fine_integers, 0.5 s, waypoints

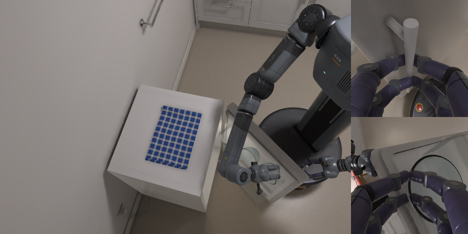R 438 145 326, -73 22 -65, 57 -35 -75, 0, tips 22 -7 175, 22 10 175, -22 7 175, -22 -9 175. L 270 196 209, 65 -40 -65, -53 -85 0, 0, tips 22 6 175, 22 -6 176, -22 -2 173, -22 9 177. Camera 854 271 1741, -9 -42 -90, -87 47 -13
43802,14450,32563,-20410,-12644,7305,0,2244,-703,17480,2211,981,17532,-2211,685,17486,-2211,-945,17478,27006,19584,20940,25564,-7255,11857,0,2218,647,17543,2211,-568,17559,-2211,-208,17259,-2211,941,17671

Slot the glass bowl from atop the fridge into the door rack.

43371,14374,29459,-20416,-12647,7020,0,2251,1668,16098,2311,-2920,15032,-2111,-2715,15286,-2111,2455,15378,26998,19717,20890,25557,-7255,11900,0,2206,-2045,15946,2211,3217,15077,-2211,3055,15185,-2211,-3113,15060
